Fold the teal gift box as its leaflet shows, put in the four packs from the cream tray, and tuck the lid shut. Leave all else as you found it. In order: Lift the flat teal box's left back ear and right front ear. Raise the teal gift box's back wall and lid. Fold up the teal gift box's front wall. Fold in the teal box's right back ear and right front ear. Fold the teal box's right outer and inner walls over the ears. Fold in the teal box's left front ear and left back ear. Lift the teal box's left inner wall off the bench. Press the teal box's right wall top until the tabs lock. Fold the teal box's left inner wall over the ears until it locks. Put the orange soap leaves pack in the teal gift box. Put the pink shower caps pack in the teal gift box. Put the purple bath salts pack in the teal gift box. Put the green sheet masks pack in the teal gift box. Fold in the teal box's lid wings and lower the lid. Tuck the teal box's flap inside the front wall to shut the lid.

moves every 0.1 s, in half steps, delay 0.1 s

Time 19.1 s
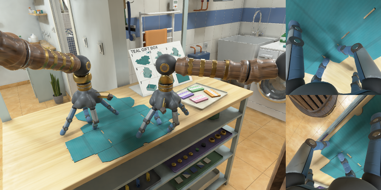C527 R519624423499600501442499582047t500470679i637500665m499536679r363500665e619549394 L434624431500600500557500418047t500532679i632500669m499465679r368500669e417507339

Ri492500505r508500505
R502508500i492500505r508500505 L502506498i498500501r502500501
R497506504i492500505r508500505 L496504502i495500503r505500503
R489504511i492500505r508500505 L489502509
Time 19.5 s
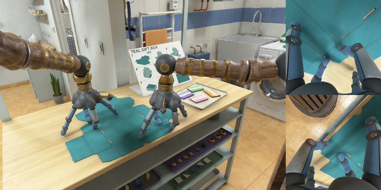C527 R519624423500600500442499582047t500469680i627500671m499536679r373500671e619549394 L434624431500600500557500418047t500532679i629500671m500465679r371500671e417507339

R478504521 L478502519i495500503m500536480r505500503
R471504526 L471502524
R469504528 L469502526
R473506525 L473502523e514492531
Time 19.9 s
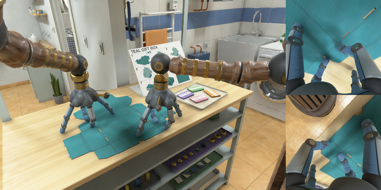C527 R513624428500600500442500582046t500469680i621500675m500535679r379500676e611551392 L428624437500600500557500418047t500532679i624500674m500466679r376500674e420506344

R480504521498500498500e453508480 L482502514504500503500e506494517
R488504514496500497500e451508478 L491502507507502507500
R493502507493502493500e449508476 L496500500511502509500
R500504502489502491500e455504491 L502500496515500510500
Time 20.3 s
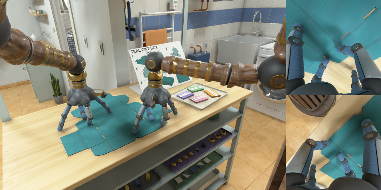C527 R510624432502600497442504581046t500469680i621500676m500535679r379500676e604552389 L425624439497600503557504418046t500531679i624500674m499465680r376500674e420505345

R502504500485500490500 L503498494518500512500
R500502500482500488500e483482573 L503498494520502514500
R500502502480500486500e486472596 L503496492522502517500
R500500502478500485500 L505496491525500519500
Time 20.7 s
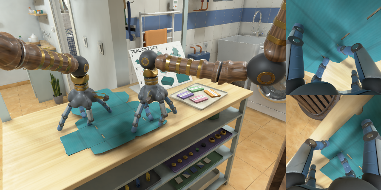C527 R509622432511598485443518580047t500468681i621500676m500535678r379500676e597550399 L426622439487597518556522420046t500530678i624500674m499464681r376500674e415507335

R500500504476500483500 L505496489526500519500
R500500504476500483500 L505496489528502519500
R500500502476500483500 L505496489528502519500e502528449
R500500502474500483500 L505494489529500521500e508530451
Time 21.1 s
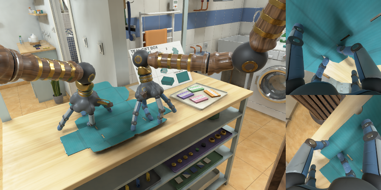C527 R509621433520594472446534577047t500468681i621500676m500534678r379500676e591545410 L427621437477591534552541425046t500529678i624500674m499463681r376500674e414510326

R498500504474500483500 L505494489529500521500
R500500504476500483500 L505496489529500521500
R500500504476500483500 L505496489527500521500
R500500504474498481500 L505496489527500521500
